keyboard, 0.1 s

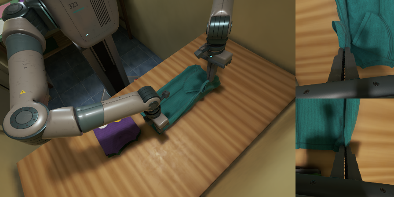R -17 692 202, 12 98 -14, 61 -18 -77, 3. L 244 607 425, 12 98 -14, -61 18 77, 3. Base. Camera 1540, -10 87 48, 99 11 0

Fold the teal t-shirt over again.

R> a2 f1 w3 k2 l2 x2 L> a8 f3 w10 k2 l2 x1
